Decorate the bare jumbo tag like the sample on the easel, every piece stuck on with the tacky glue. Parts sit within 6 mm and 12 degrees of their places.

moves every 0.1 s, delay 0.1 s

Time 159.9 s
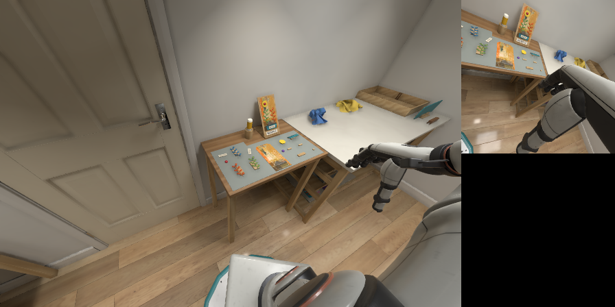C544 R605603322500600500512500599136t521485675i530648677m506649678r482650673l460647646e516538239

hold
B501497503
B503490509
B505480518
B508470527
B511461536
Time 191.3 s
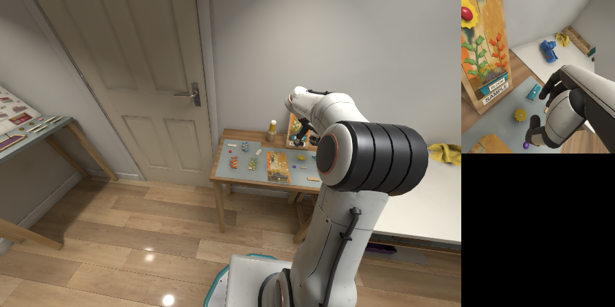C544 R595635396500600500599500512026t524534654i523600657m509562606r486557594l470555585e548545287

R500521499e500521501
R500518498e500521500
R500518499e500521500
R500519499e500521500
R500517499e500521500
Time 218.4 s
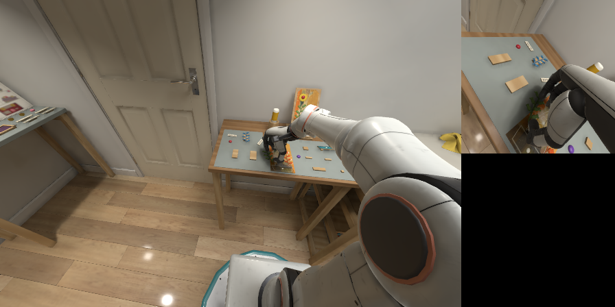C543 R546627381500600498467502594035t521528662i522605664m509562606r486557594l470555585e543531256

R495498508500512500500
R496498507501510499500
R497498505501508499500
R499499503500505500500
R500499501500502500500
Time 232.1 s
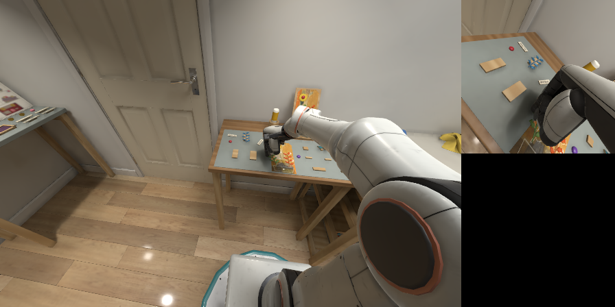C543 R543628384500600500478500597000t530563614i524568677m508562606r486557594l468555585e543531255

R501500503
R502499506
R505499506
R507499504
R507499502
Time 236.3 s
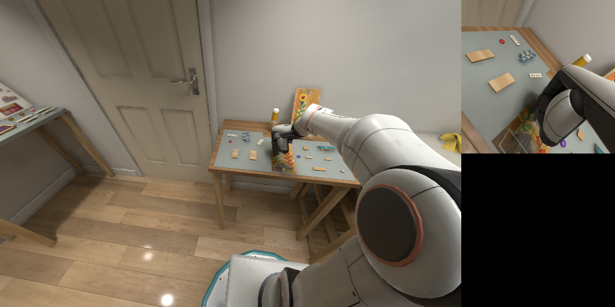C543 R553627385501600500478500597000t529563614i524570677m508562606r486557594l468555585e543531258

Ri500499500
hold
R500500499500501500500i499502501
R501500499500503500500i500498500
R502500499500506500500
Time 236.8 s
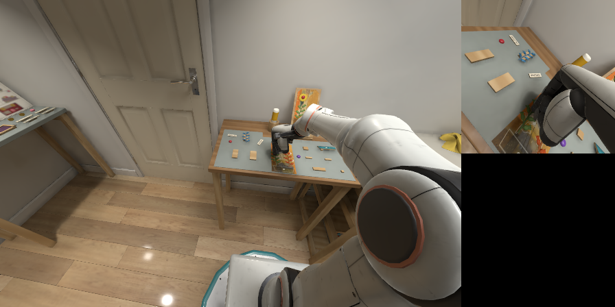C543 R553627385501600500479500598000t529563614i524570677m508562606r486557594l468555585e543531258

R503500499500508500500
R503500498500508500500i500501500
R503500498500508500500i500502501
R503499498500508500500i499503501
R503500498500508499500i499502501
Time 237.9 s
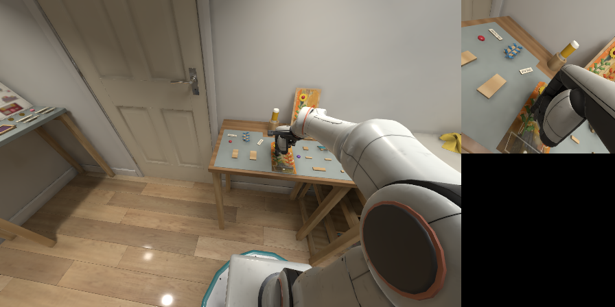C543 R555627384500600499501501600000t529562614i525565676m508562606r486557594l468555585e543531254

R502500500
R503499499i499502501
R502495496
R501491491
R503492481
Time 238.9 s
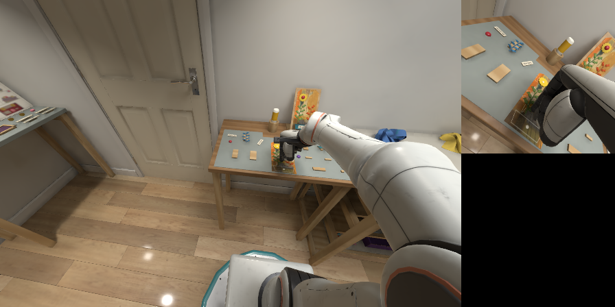C543 R558625371500600500501500600000t529563614i524568677m508562606r486557594l468555585e539532241

R497506499
R495502500
R494500499i500498499
R494500499
R494500500i500497499
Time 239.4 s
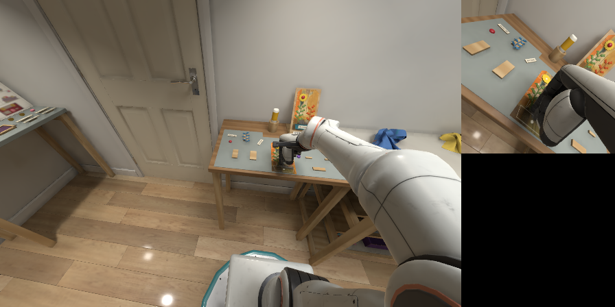C543 R556627369500600500501500600000t529563614i525567676m508562606r486557594l468555585e539532240

R495499500i500499500
R497499500i500499500
Ri500502501
R500500500i500503501
hold
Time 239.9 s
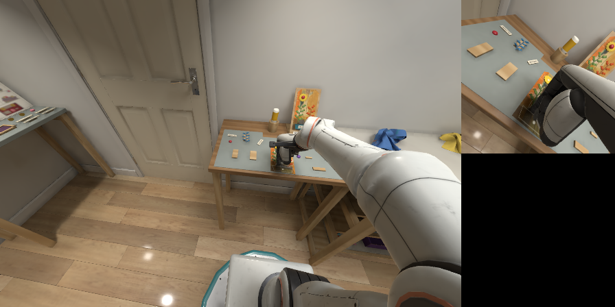C543 R554627369500600499501501600000t529562614i525565676m508562606r486557594l468555585e540532240

hold
Ri499502501
R501496500
R503491500
R507487501
R512485503
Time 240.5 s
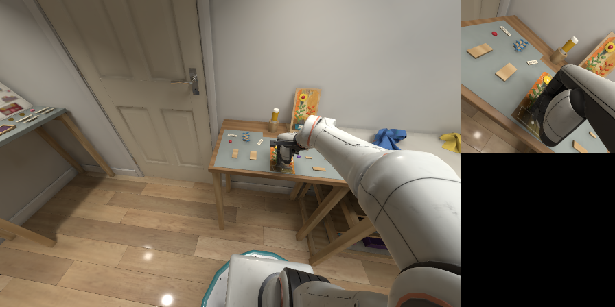C543 R555626369500600500501500600000t529563614i524568677m508562606r486557594l468555585e539532239

R514486504
R513489504
R509493503
hold
hold
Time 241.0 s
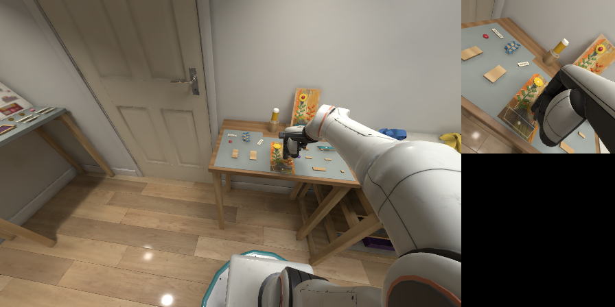C543 R561619371500600500501500600000t529563614i524568677m508562606r486557594l468555585e539532241

hold
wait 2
Rt500501511i499512503
Rt498489541i497538506
Rt494455560i497562503l501500500
Rt493430545i498558497
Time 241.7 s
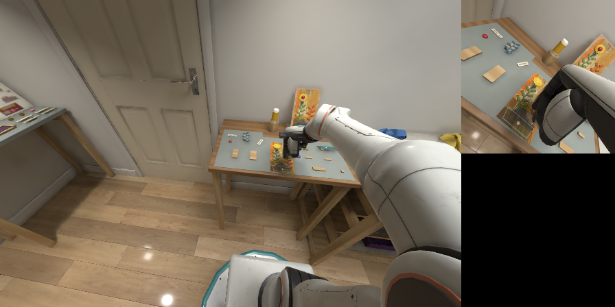C543 R561619371500600499501501600000t529562632i523585681m508562606r486557594l468555585e539532241

Rt495441517i500536494l501500500
Rt498467499i500518495l501500500
Rt500487497
hold
Rt500498499
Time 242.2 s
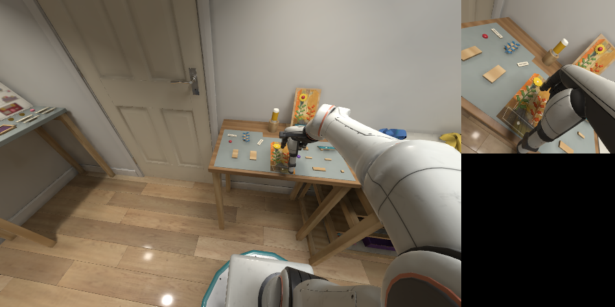C543 R561619371500600499501501600095t522487676i521644678m508562606r486557594l470555585e539532241

hold
R502499500t499509502i500497501
R509499503t499515502i500491501
R516500506501501500500t500516501i500489500
R521500507t500511500i500490499
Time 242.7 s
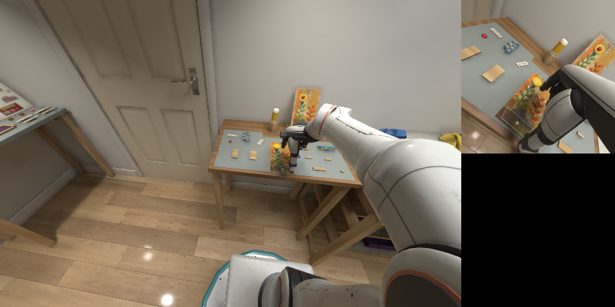C543 R562619372500600500501500600086t521494677i521640679m508562606r486557594l470555585e539531242

R522500507500501500500t500510500i500490500
R521500507t500512500i500488500
R521500507t500511500i500488500
R521499507501501499500t500510500i500489500
R521499506t500508497i500488491
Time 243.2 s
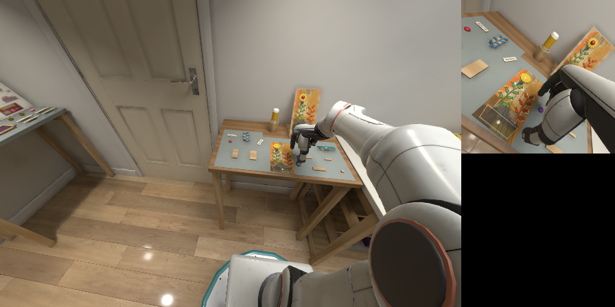C543 R573619376500600500502500600056t521513677i521620678m508562606r486557594l470555585e541531250

R521499507t500509491i501488485
R522500507500501500500t501510483i502489481
R521500507t501506488i502492488
R521500507500501500500t501503491i501497495
R521499507t501506493i499502500
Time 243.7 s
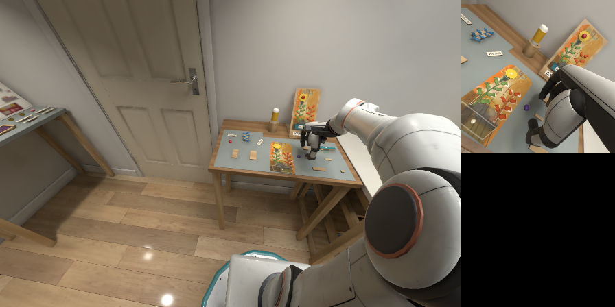C543 R585619380500600500504500600030t522529662i523600658m508562606r486557594l470555585e544531257

R521499507501501499500i500499500
R521499506
R521500506
R521499507500501500500i500499499
R520500507
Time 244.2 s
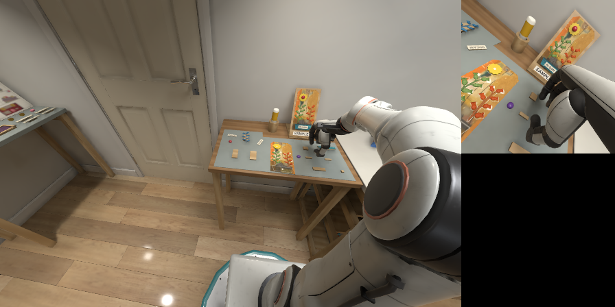C543 R595619384500600500505500600024t523535655i523599657m508562606r486557594l470555585e549532264

R521500507501501499500
R521500507
R521500507500501500500
R520502506500501500500
R517503505
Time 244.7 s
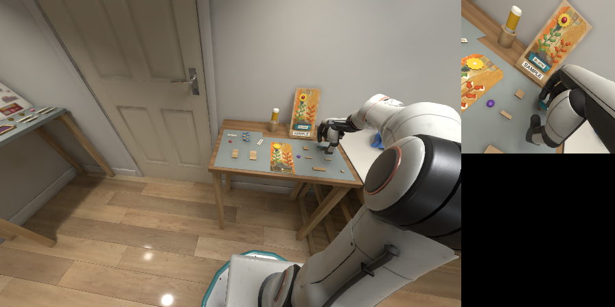C543 R606619389500600501506499600024t523535655i524598656m508562606r486557594l470555585e555534271

R514503504
R512502504
R510503503
R509503503
R509503503
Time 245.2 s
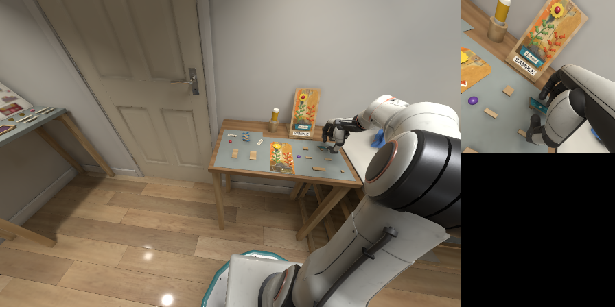C543 R615622392500600500507500600024t523535655i524598656m508562606r486557594l470555585e559536276

R509503503
R509503502
R509504502
R508504502
hold
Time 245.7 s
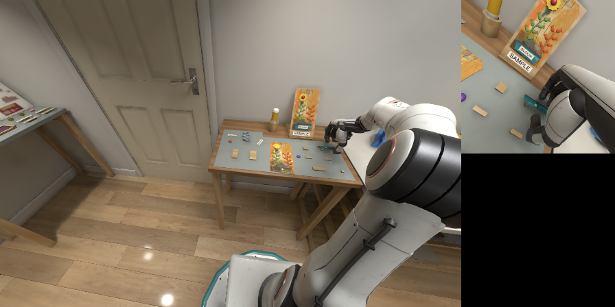C543 R620624394500600500507500600024t523535655i524598656m508562606r486557594l470555585e563538279

hold
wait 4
R499499500
hold
hold
R500500500
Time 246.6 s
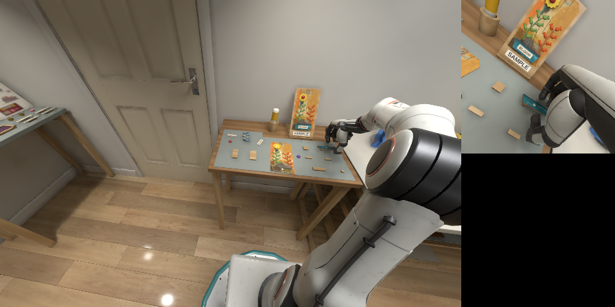C543 R621625394500600501507499600024t523535655i524598656m508562606r486557594l470555585e563538280

R500505506
R501511511
R501515510
R501515505
R500511504
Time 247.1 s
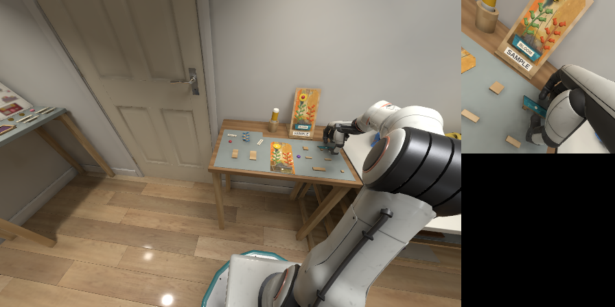C543 R622630398500600500507500600024t523535655i524598656m508562606r486557594l470555585e565540283

R500506505
R501502506
R501499507
R500498507
R500499506
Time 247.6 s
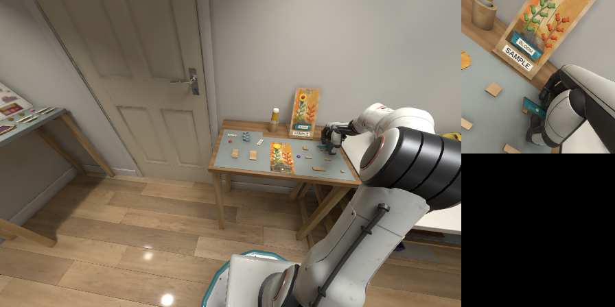C543 R622633402500600500507500600024t523535655i524598656m508562606r486557594l470555585e567542286

R500499501
R499499495
R499498494
hold
hold
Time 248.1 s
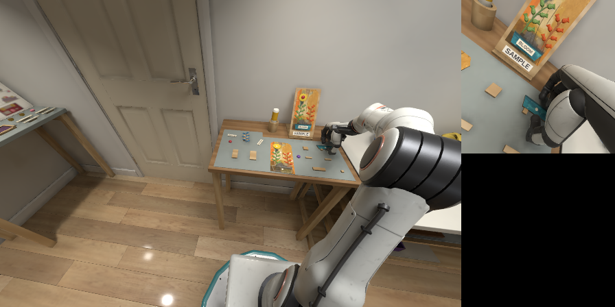C543 R622633402500600501507499600024t523535655i524598656m508562606r486557594l470555585e567542286

hold
R500500498500502500500
R500501498500504500500t500503500i500497500
Rt501509500i501492500
Rt501512500i501488500
Ri502488500
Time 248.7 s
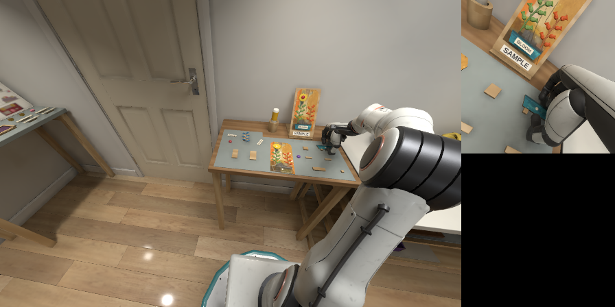C543 R622633401500600501511499599021t523537655i524597656m508562606r486557594l470555585e566542286

Rt500506500i500495500
Rt500494499i500499499
Rt500496498i500497498m500500497r500501497l501501498
Rm500500495r500500496l501501496
Rt501503499i501494499r500500496
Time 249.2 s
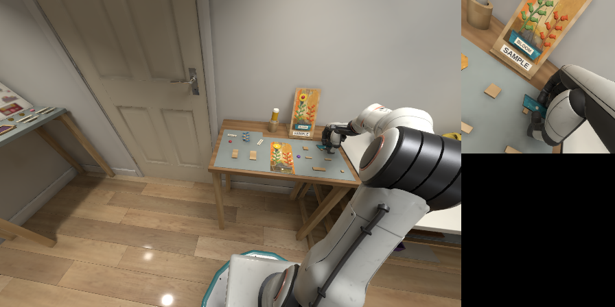C543 R622633401500600501511499599012t524542654i525588656m509561604r486557593l470555584e566542286

R500499499m500500495r500500496l501501496
Rt500504499m500500496r500500496l501501497
Rm500500496r500501496l500501497
Rt500504499i500496499m500500496r500501496l500501497
Rm500500496r500501496l500501497
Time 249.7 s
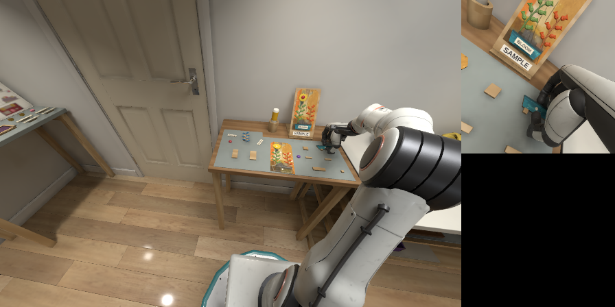C543 R622633401500600501511499599010t524542654i525585656m509562597r486557586l470557578e566542286

Rm500501497r500501497l500501497
hold
Rm500501499r499502499
hold
R500497499
R500493500
R500488500
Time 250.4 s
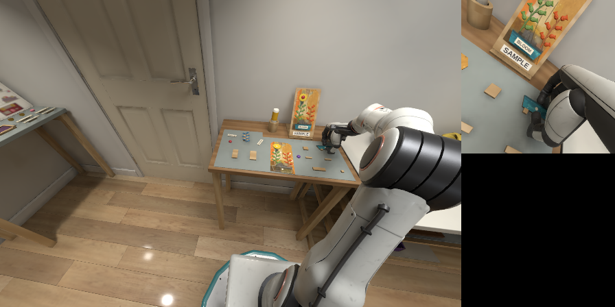C543 R622633401500600500511500599011t524542654i525585657m509563592r486560582l469559574e566542286

R498486499
R490487495
R481490490500501500500
R470492483
R461493477500501500500
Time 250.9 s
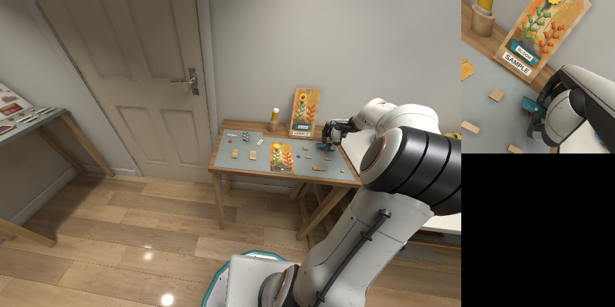C543 R620628400500600501511499599011t524542655i525585657m509563592r486560582l469559574e563539282

R456493475500502500500
R454495474
R455497474499502500500
R454498474
R454499474499501501500
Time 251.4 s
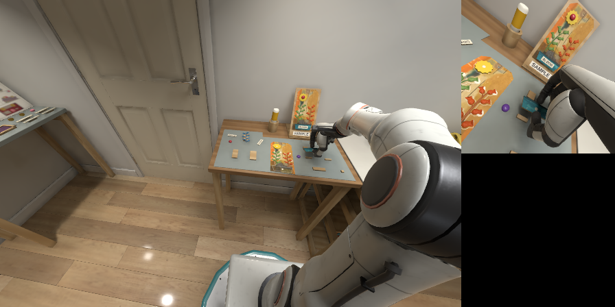C543 R596625386501600501515498599011t524542655i525585657m509563592r486560582l469559574e549532264

R454501474499501501500
R455502475499502501500
R455503475499502501500
R457505476
R460505477499501501500
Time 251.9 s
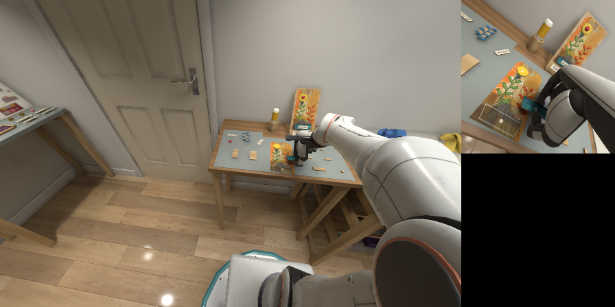C543 R571626372501600501518498598011t524542655i525585657m509563592r486560582l469559574e539531244

R469504482
R479503488499501501500
R490502495
hold
R500499500
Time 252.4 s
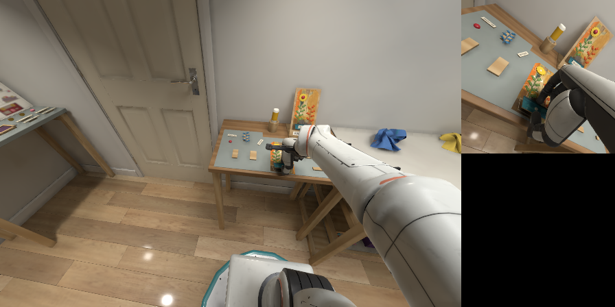C543 R557628364501600501520499598011t524542655i525585657m509563592r486560582l469559574e539533232

R500499500
R500500500
R501505500
R501510501499501500500
R501511500
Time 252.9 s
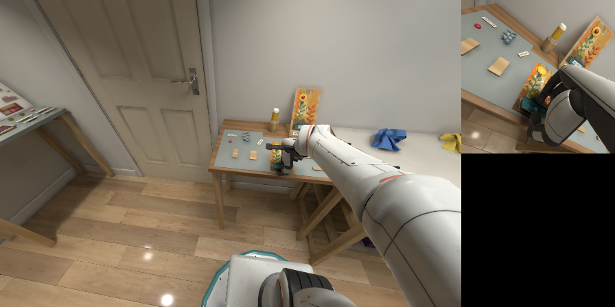C543 R557629364500600501520499598011t524542655i525585657m509563592r486560582l469559574e539533233

R501509500t500503499i500497498
R501505500t500501500i500499500
Rt500499500i500501500
Ri500502500
Rt500497500i500503500
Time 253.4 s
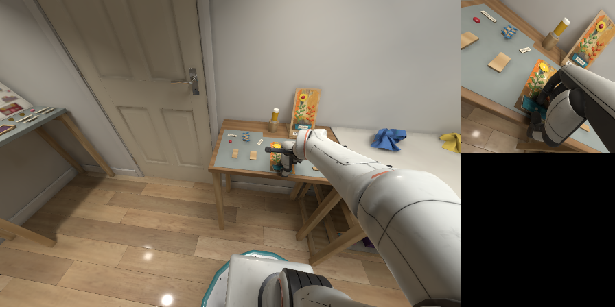C543 R557633364500600500521500598012t524541655i525585656m509563592r486560582l469559574e539533235

Rt500497500i500503500
Rt500496500i499507500m500500502r500499502l500499502
Rt500499500i499508500m500499507r500500504l501498505
Rt500502500i498507500m500500509r500499505l500499505
Ri499504501m500500508r500500505l500500504
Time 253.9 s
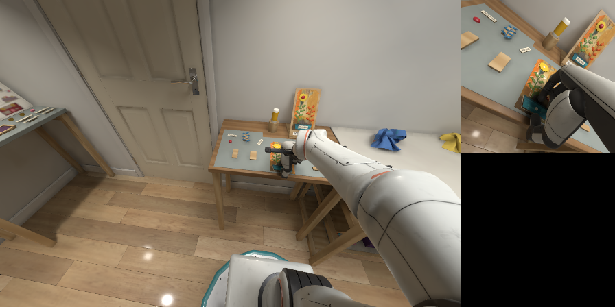C543 R557633364500600500521500598019t524537655i525592656m509562595r486559584l469557576e539533235

Rm500500506r500501504l500500504
Rr500500503
Ri500500501m500500502r500500503l501500502
Rr500499502l501499502
Ri500499500m500500501r500499502
R500500499i500499500
R500500498r500499501l501499501
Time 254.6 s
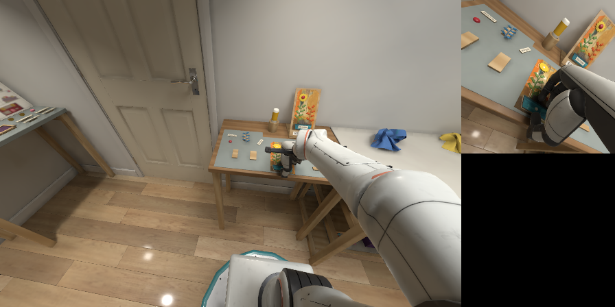C543 R557632364500600500521500598017t524540655i524595657m509562605r486558592l469556584e539533235

R499500497i500498500r500499501
R499500496r500499501
R499499496
R500499497
hold
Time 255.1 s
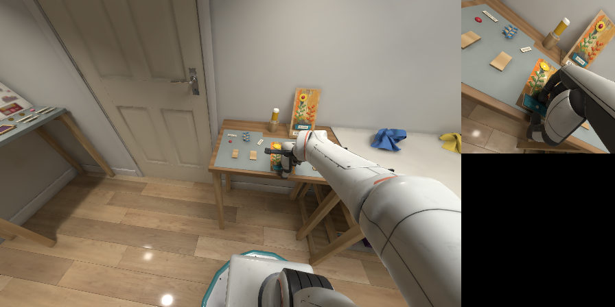C543 R557632362500600500521500598016t524540655i524594657m509562605r486557594l470555585e539533233

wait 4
R501500500
hold
hold
hold
R501499501
R500496502
R498489503
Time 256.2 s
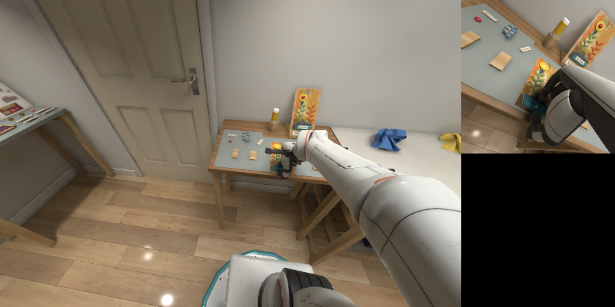C543 R557632363500600500521500598016t524540655i524593657m509562605r486557594l470555585e539533233

R494483506500498500500t500502500i500497500
R482485516501496500500t500504500i501495500
R471491527500494500500t500504500
R463495534500492500500t500503500
R459495536500491501500t500500499i500498499m500500499r500500499l500501499
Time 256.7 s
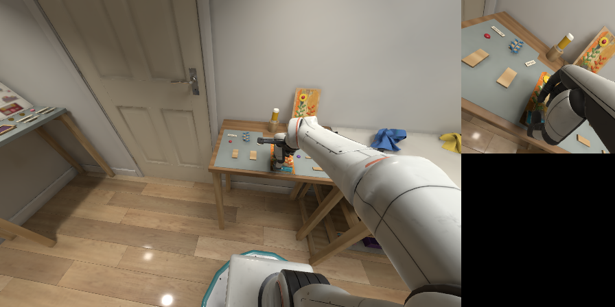C543 R548626371501600500514500599011t524544655i525589657m509562605r486557594l470555585e541532237

R458496537501490501500t500499500i500499500m500500501r500500501l500501500
R458498538501490501500t500499500i500498500m500500501r500500501
R458500538501491501500t500502499i500496499m500500497r500500497l501500498
R458500537501491502500t500502500i499500500m500501500r500500499l500499500
R458501537501490502500i500501500m500500501r500500501
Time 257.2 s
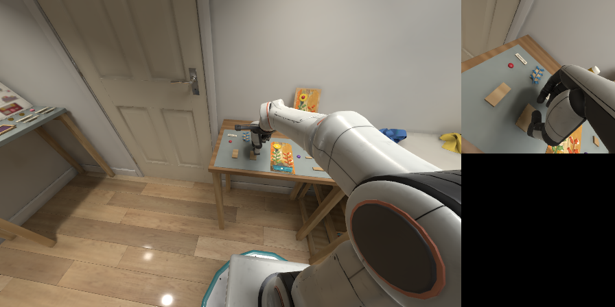C543 R525625391501600499497501600008t524544654i525586656m509562603r486557592l470556583e542531258

R459502537501491501500
R460502535502491501500
R463502532502492502500
R472502526502494502500
R481502518501496501500
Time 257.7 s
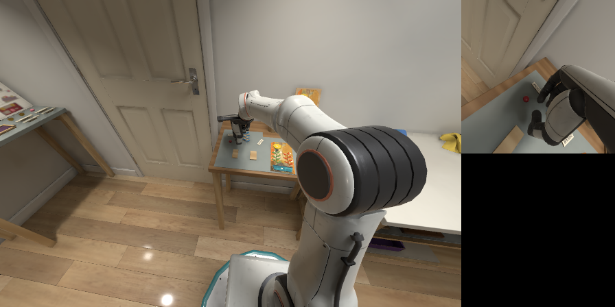C543 R503626409501600499480501598008t524545654i525588656m509562605r486557594l469555584e537535279

R491500508501498501500
hold
R501498499
hold
hold
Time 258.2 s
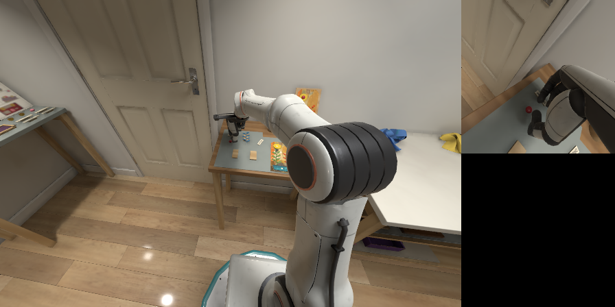C543 R499627413500600500478501597008t524545654i525588656m509561605r486557594l469555584e535537284

hold
hold
R502498498
hold
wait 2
R495506497501499500500
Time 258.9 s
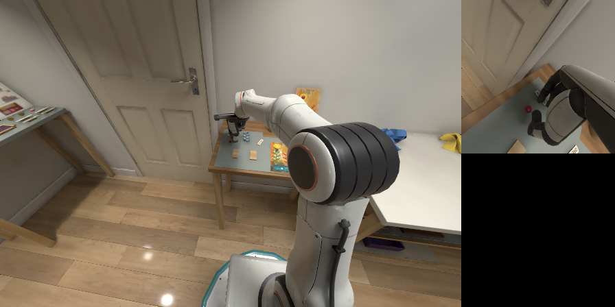C543 R500626412500600500478500597008t524545654i525588656m509561605r486557594l469555584e535537284

R490513496
R492516496
R497513498
R500507498
hold
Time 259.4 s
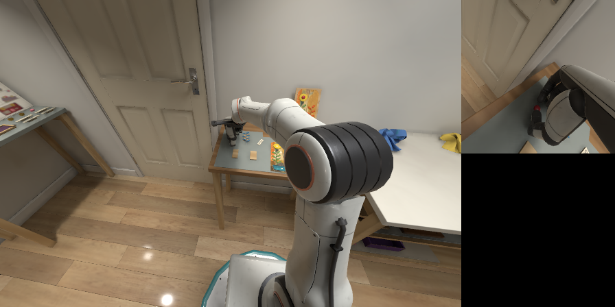C543 R497633411500600500477500597008t524545654i525588656m509561605r486557594l469555584e534538284

hold
Rt500502500i500498500
Rt500505500i500496500
hold
Rt500504500i500496500
Ri500496500
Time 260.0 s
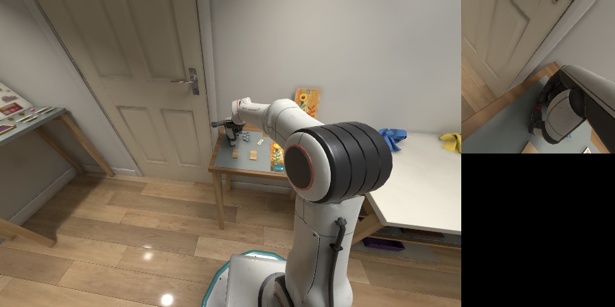C543 R496633411500600501477499597003t524549654i525585656m509561605r486557594l469555584e534538284

Rt500502500i500496500
Rt500499500i500499500
Rt500501499i500498499m500500498r500500498l501501499
Rt501502498i501497498m500499495r500500496l501501496
Rt501504499i501496499r500500496l501501496
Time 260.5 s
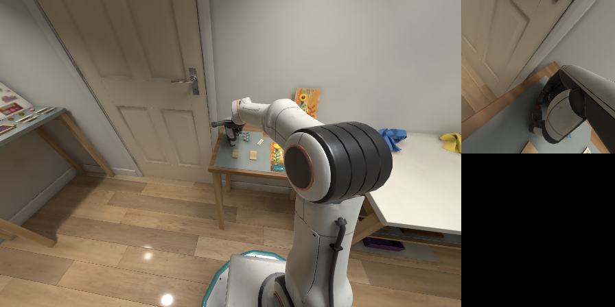C543 R496633411500600501477499597001t524550655i525583656m509561605r486557594l469555584e534538284

Rm500500495r500500496l501501496
Rt500503499i500497499m500500495r500500496l501501497
Rm500500496r500500496l500501497
R500499499m500500496r500501496l500501497
R501494499t500504498m500501497r500501496l500501497
